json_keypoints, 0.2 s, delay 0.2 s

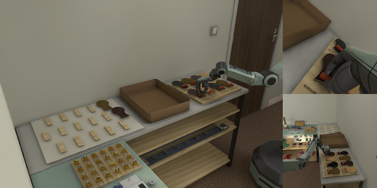R 671 -437 53, 0 0 -100, 8 -100 0, 8, tips 19 43 148, 30 70 149, 7 70 149, -13 52 67. Base. Camera 1877 723 879, -45 -77 -45, -86 52 -2
{"arm": {"points": [670.6, -437.0, 172.6, 669.9, -422.9, 52.6, 672.0, -451.0, 52.6], "thumb": [18.9, 42.8, 148.1], "index": [30.4, 70.4, 149.1], "middle": [7.3, 69.7, 149.1], "ring": [-13.5, 52.1, 67.4]}, "base": [0.0, 0.0, 0.000]}

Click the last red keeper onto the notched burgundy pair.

{"arm": {"points": [670.4, -437.1, 168.8, 670.2, -427.2, 48.8, 671.7, -447.1, 48.8], "thumb": [20.7, 62.0, 141.1], "index": [29.1, 61.7, 146.0], "middle": [7.3, 60.4, 145.0], "ring": [-13.5, 52.2, 67.5]}, "base": [-0.1, 0.0, 0.000]}
